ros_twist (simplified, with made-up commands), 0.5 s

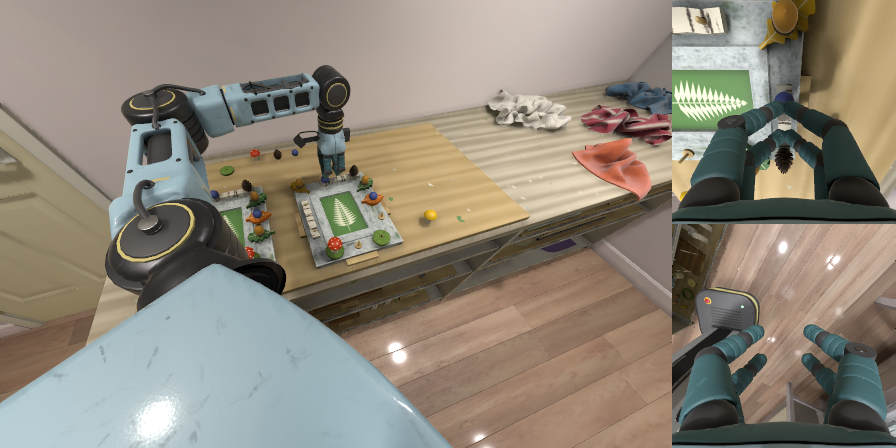R 306 -400 969, 1 0 -100, 19 -98 0, 40, tips 18 -28 131, 19 28 131, -19 28 131, -19 -28 131. L 441 425 921, 0 1 -100, 44 90 1, 0, tips 18 7 131, 19 -7 131, -19 -4 131, -19 7 131. Base. Head 46 53. Camera 100 50 1344, 42 43 -80, 72 -69 0

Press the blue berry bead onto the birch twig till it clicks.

right_twist: {linear: {x: 0.002, y: 0.002, z: 0.000}, angular: {x: 0.00, y: 0.00, z: 0.00}}
right_gripper: {position: 0.040}
right_thumb: {thumb_x: 0.000, thumb_y: 0.000, thumb_z: 0.000}
right_index: {index_x: 0.000, index_y: 0.000, index_z: 0.000}
right_middle: {middle_x: 0.000, middle_y: 0.000, middle_z: 0.000}
right_ring: {ring_x: 0.000, ring_y: 0.000, ring_z: 0.000}
left_twist: {linear: {x: 0.015, y: 0.064, z: 0.060}, angular: {x: 0.00, y: 0.00, z: -0.04}}
left_gripper: {position: 0.033}
left_thumb: {thumb_x: 0.000, thumb_y: 0.055, thumb_z: 0.007}
left_index: {index_x: 0.000, index_y: -0.064, index_z: 0.012}
left_middle: {middle_x: 0.000, middle_y: -0.065, middle_z: 0.013}
left_ring: {ring_x: 0.000, ring_y: 0.062, ring_z: 0.012}
cmd_vel: {linear: {x: 0.000, y: 0.000}, angular: {z: 0.000}}
head: {pan: 0.00, tilt: 0.00}
